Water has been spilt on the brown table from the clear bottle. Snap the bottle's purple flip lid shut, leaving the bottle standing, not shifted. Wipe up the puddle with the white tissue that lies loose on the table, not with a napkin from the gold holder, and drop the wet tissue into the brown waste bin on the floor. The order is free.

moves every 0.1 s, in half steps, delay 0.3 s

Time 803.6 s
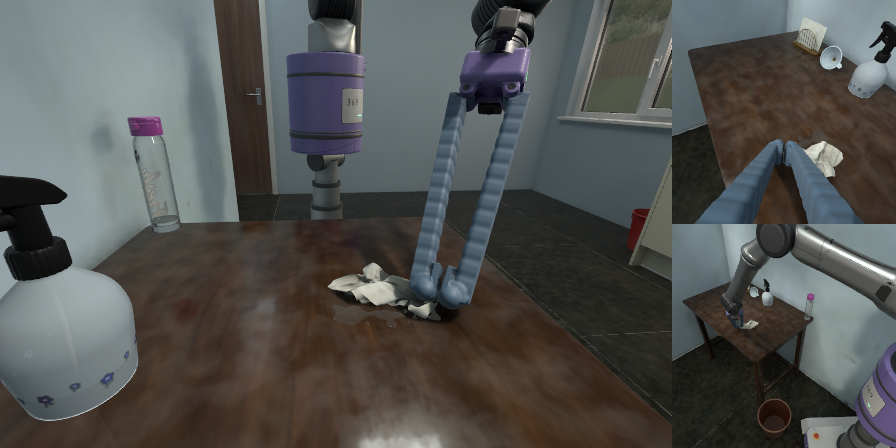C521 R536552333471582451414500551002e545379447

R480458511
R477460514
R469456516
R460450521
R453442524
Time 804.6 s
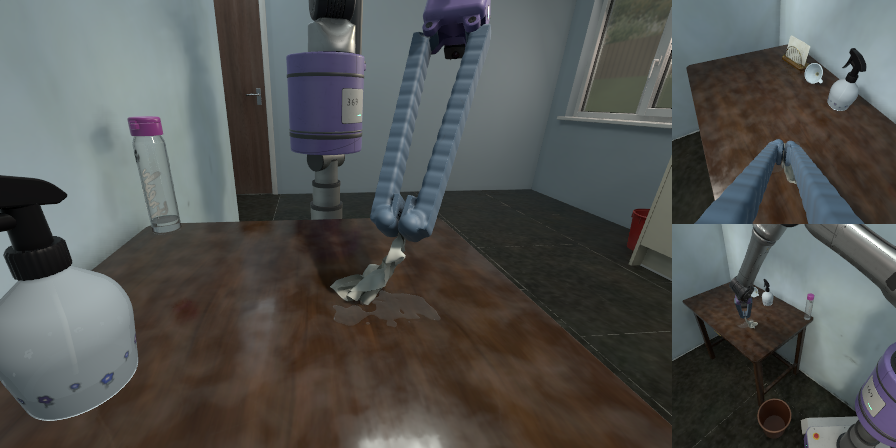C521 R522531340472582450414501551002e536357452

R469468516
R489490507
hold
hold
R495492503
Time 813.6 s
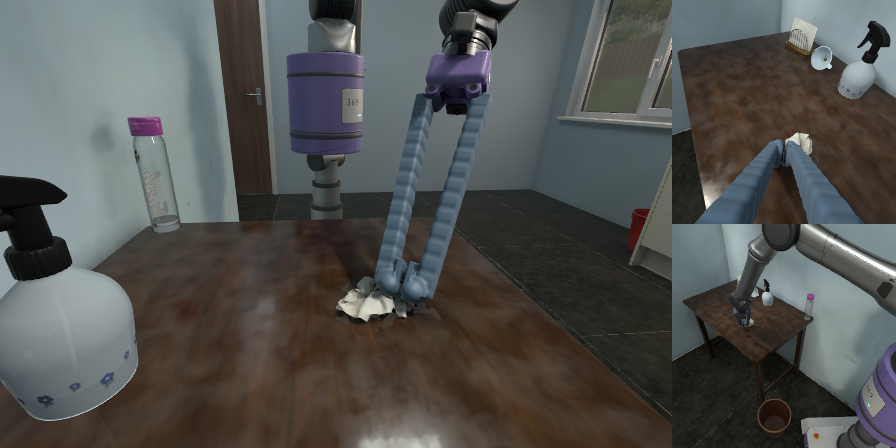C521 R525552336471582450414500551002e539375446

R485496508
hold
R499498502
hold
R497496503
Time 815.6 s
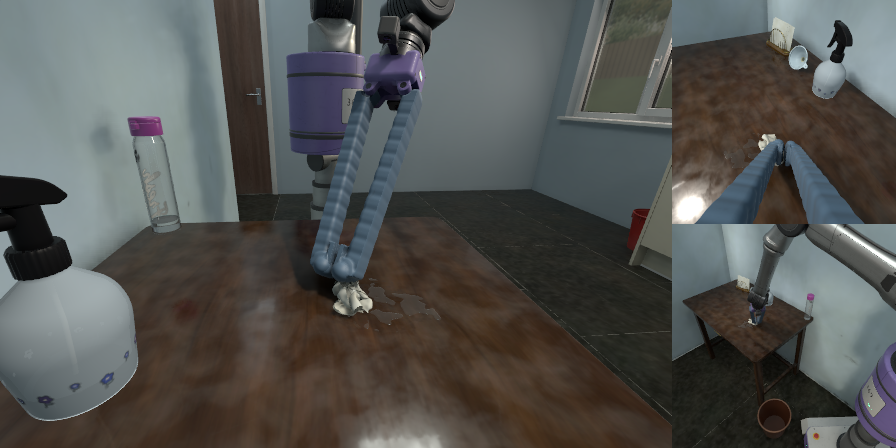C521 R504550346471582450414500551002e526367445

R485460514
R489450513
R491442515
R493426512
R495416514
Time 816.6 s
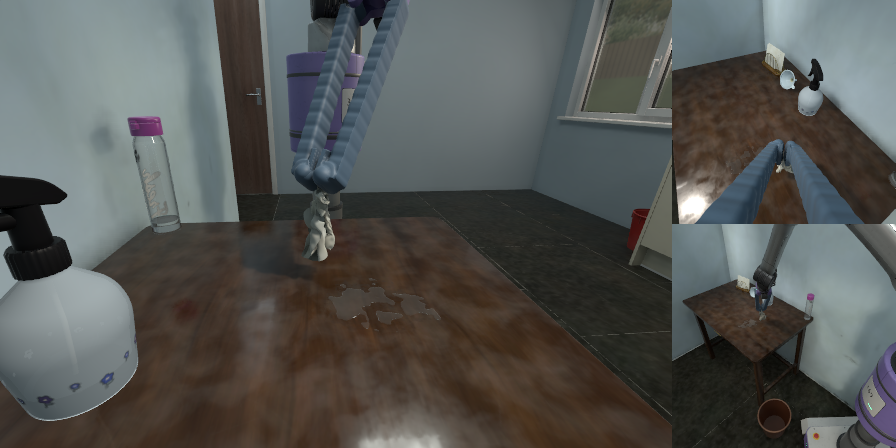C521 R499520352471582450414501551002e521341457

hold
hold
hold
hold
hold
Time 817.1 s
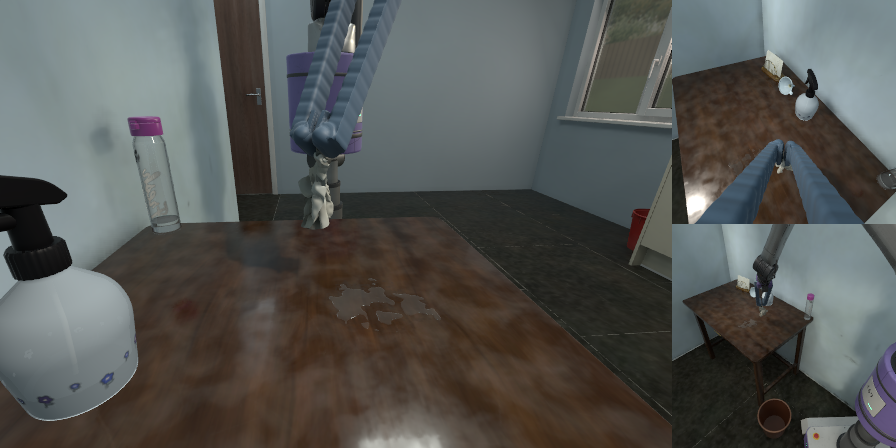C521 R499511354471582451414500551002e520332463

hold
hold
hold
hold
hold
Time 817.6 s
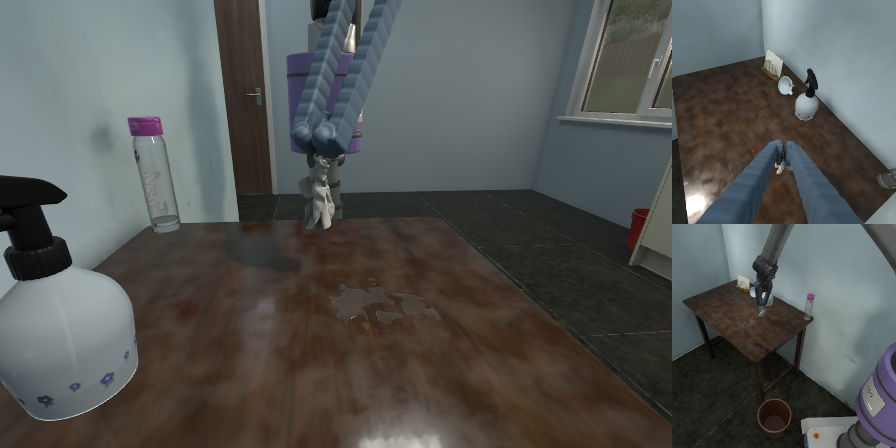C521 R499511354471582451414500551002e520332463

hold
hold
hold
hold
hold
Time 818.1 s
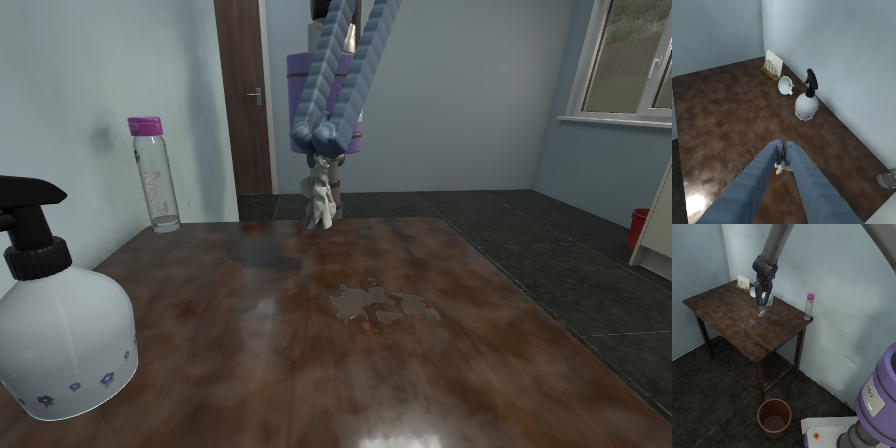C521 R499511354471582451414500551002e520332463

hold
hold
hold
hold
hold
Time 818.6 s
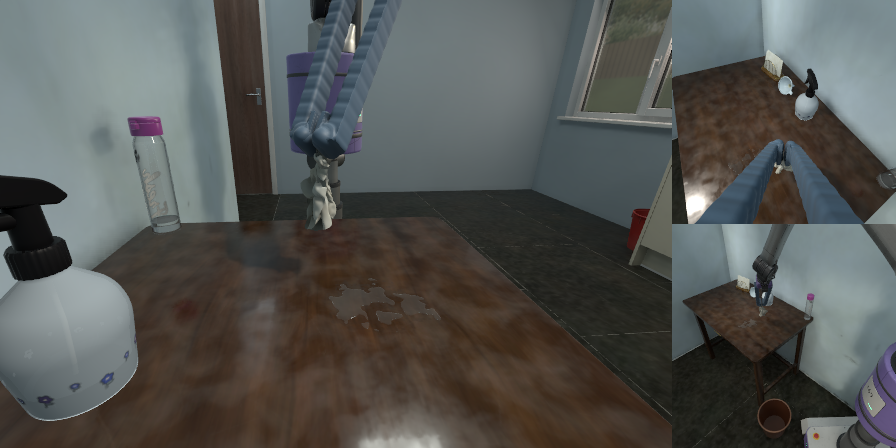C521 R499511354471582451414500551002e520332463

hold
hold
hold
hold
hold
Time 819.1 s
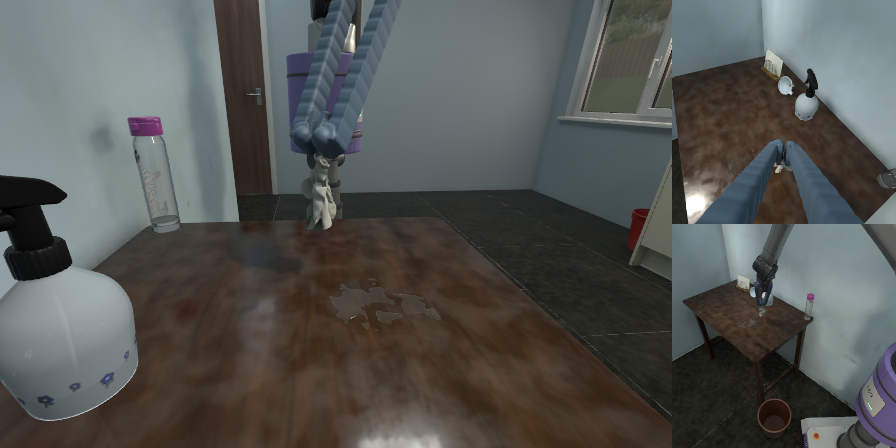C521 R499511354471582451414500551002e520332463

hold
hold
hold
hold
hold
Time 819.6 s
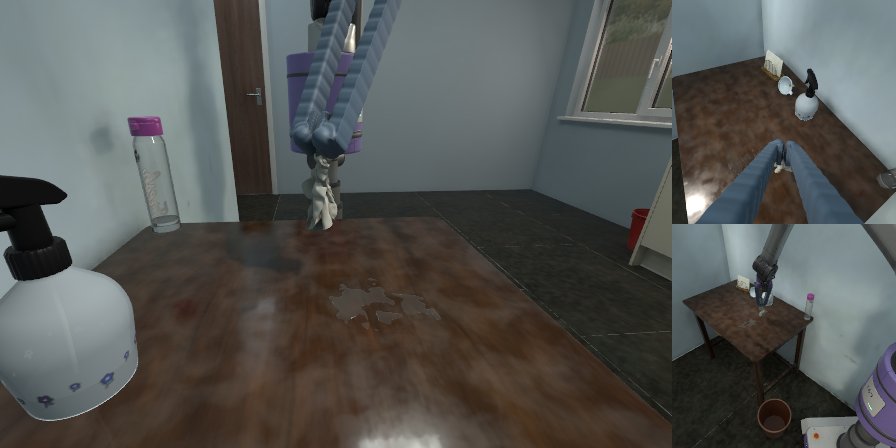C521 R499511354471582451414500551002e520332463

hold
hold
hold
hold
hold
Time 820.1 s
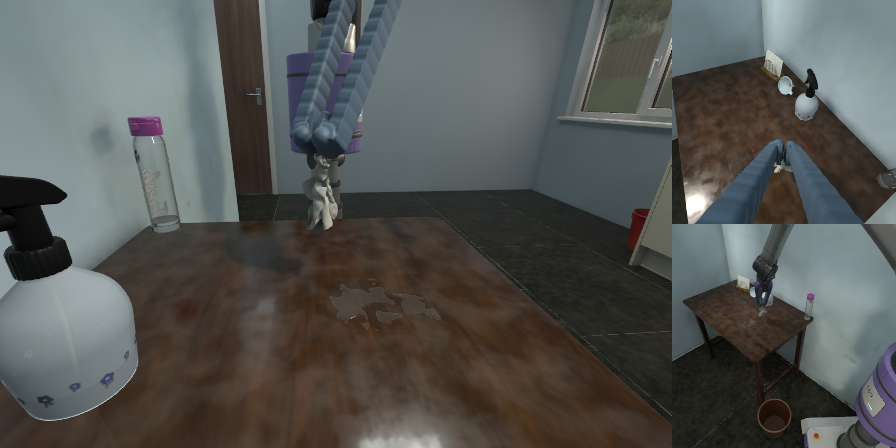C521 R499511354471582451414500551002e520332463

R516512504
R533530508
R550546510
R557554512
R561558513
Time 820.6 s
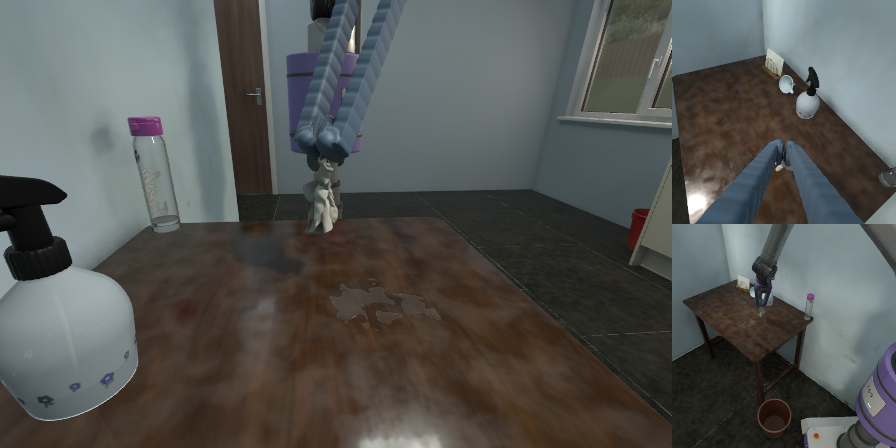C521 R503515355471582451414500551002e523335462

R558560510
R540560496
R520560481
R502558468500498498500
R492554459
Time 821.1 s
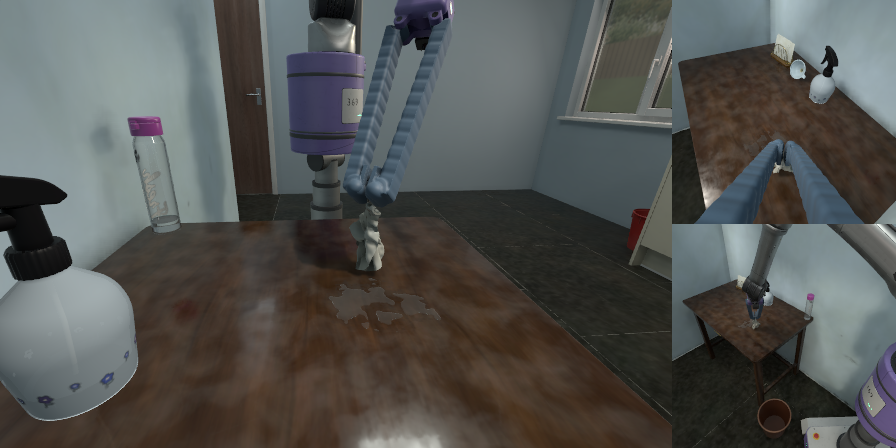C521 R517530357470582451414499551002e534345457

R487552456
R485548458
R487538464
R488526470
R489512474
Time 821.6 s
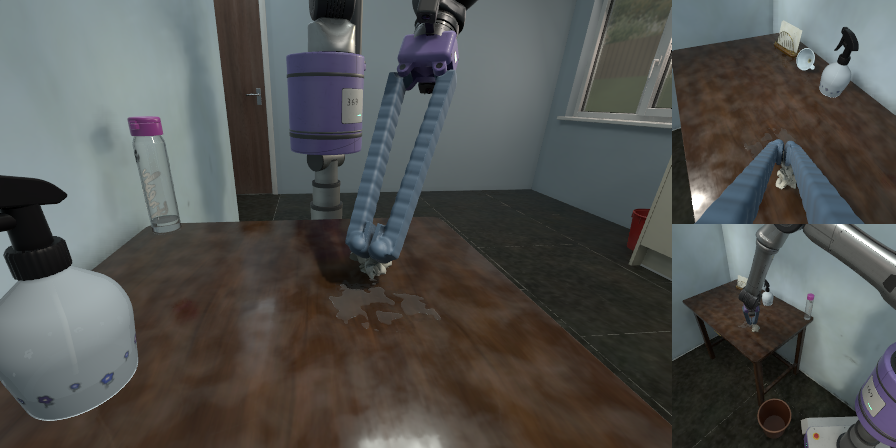C521 R516546347470582451414499551002e535362449

R490500476
R488496478
R489498480
R488498478
R486496479
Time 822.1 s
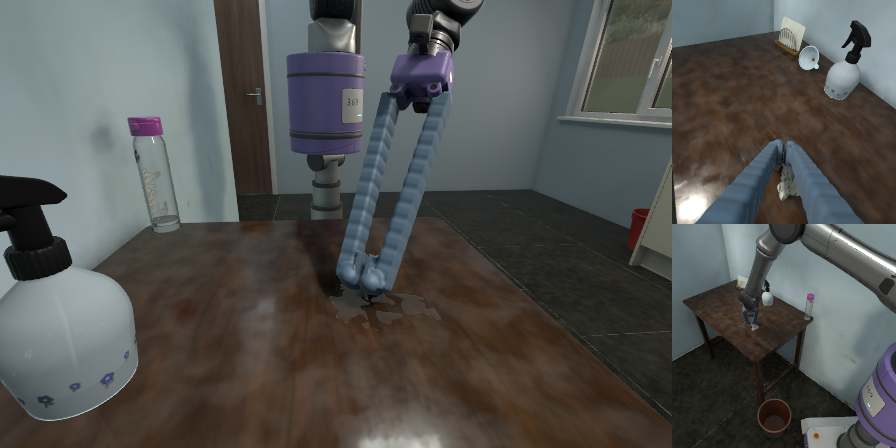C521 R513552339471582451414500551002e532371445

R486494479
R486494479
R488496478
R488496478
R489496480
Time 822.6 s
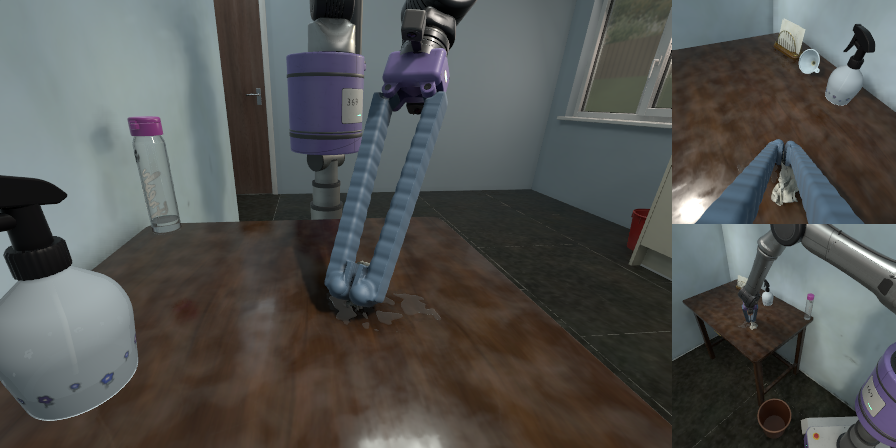C521 R510552333471582451414500551002e529374443

R488496478498500500500
R488498478
R490498478
R499496480
R507494480
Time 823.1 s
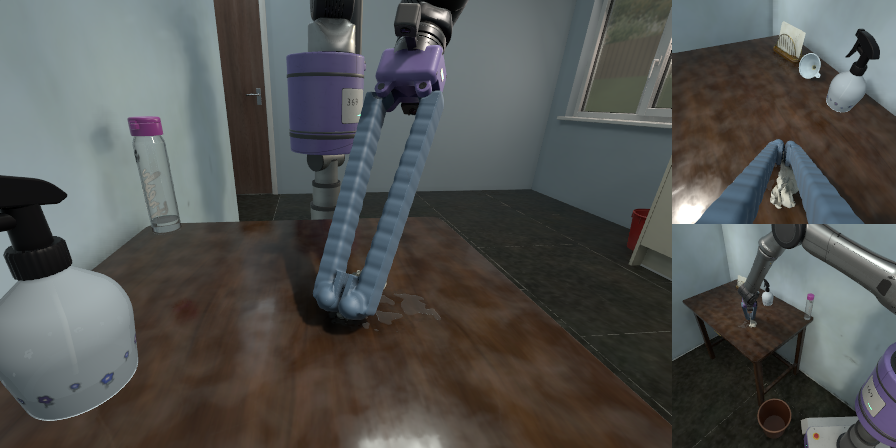C521 R507552327471582451414500551002e526377442

R515496486
R521498493
R524496496
R524496498
R523496500
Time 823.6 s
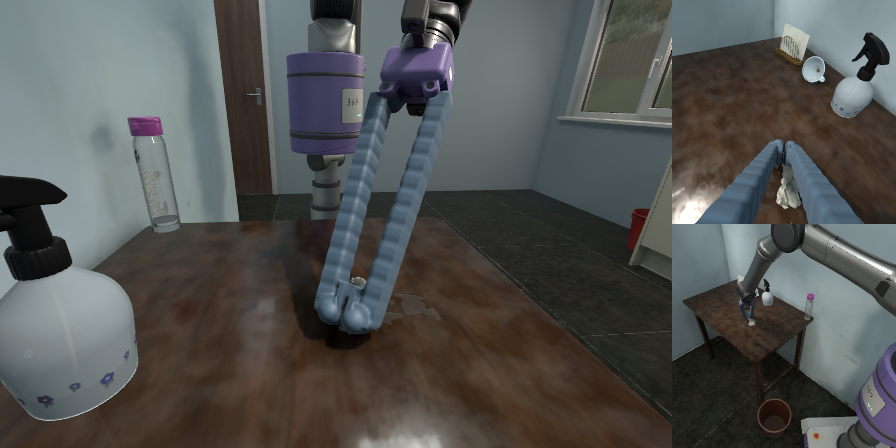C521 R508552322471582450414500551002e526380441

R523496502
R524496506
R521496511
R518496514
R517496516
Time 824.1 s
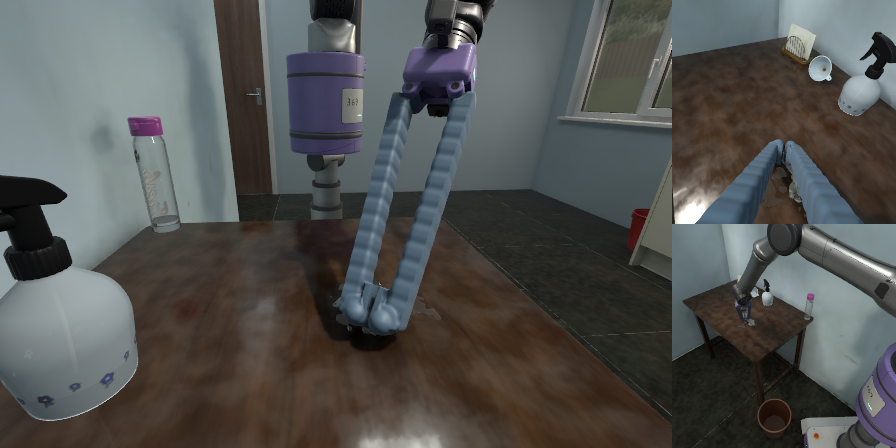C521 R516552322471582450414500551002e531382442

R517498518
R518498520502500500500
R515496519
R515496519
R515496519
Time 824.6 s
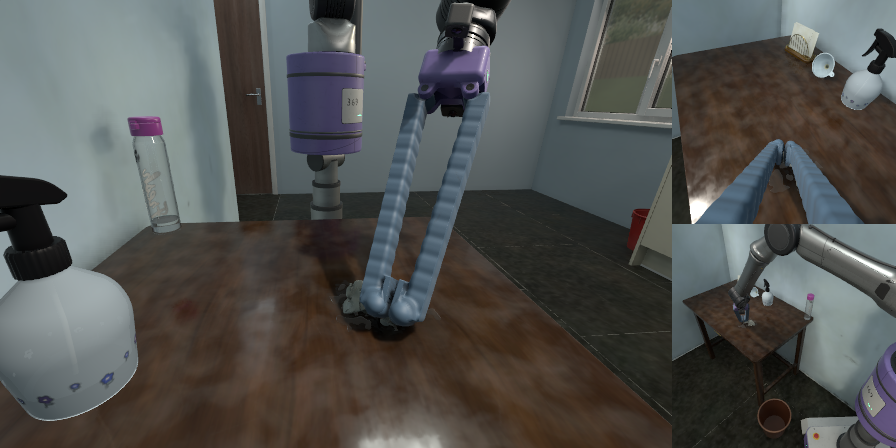C521 R521552326471582450414500551002e534380443

R517496518
R517496518
R515496519
R507496513
hold
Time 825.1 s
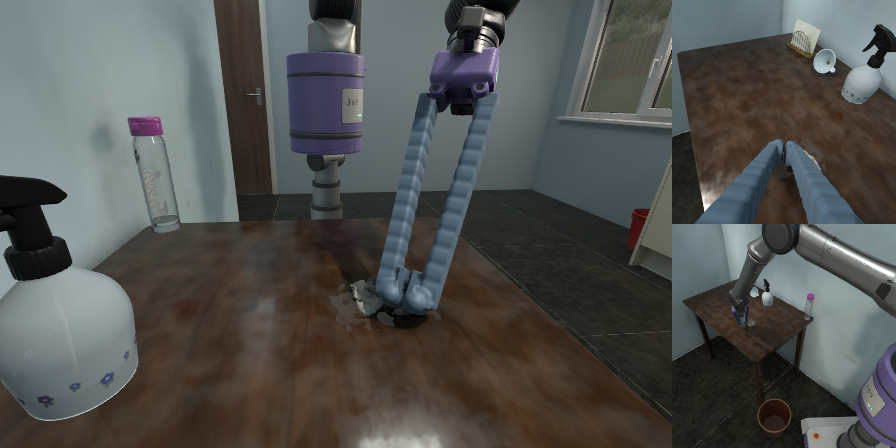C521 R525552331471582450414500551002e538378445

hold
R506498509
R513498517
R514496521
R514496523
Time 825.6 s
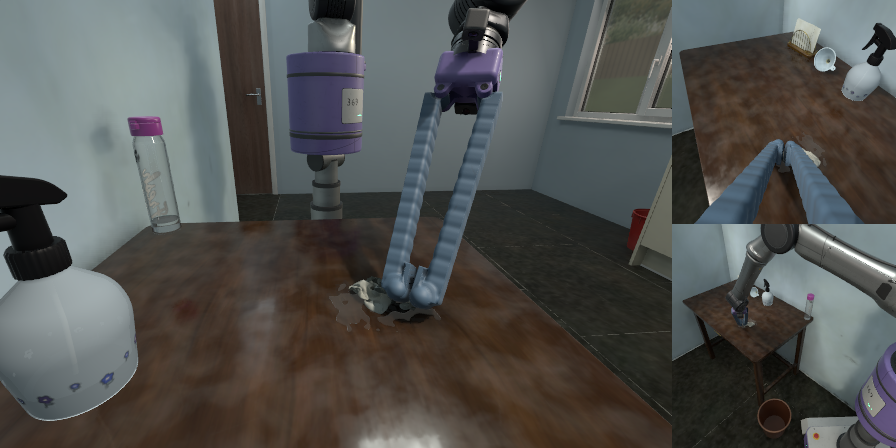C521 R527552333471582451414500551002e540377445

R514498521
R514496521
R510496522
R510492522
R509482520
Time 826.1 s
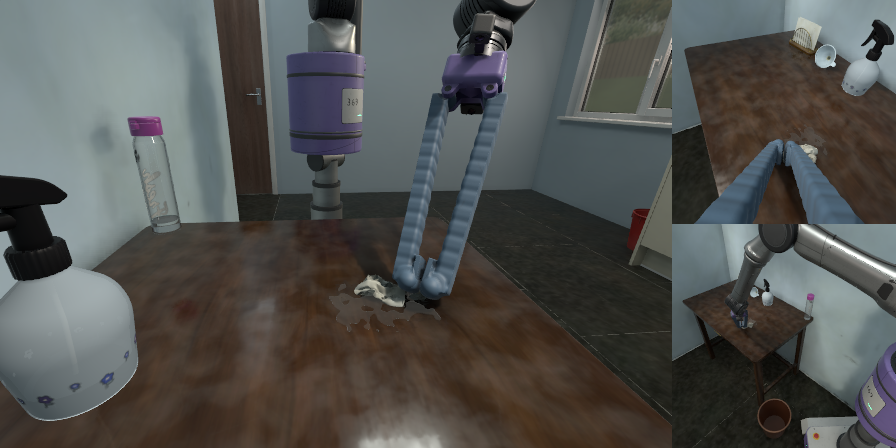C521 R532552338471582450414500551002e543375447

R507474521
R505470519
R503468520
R502464516
R500460516
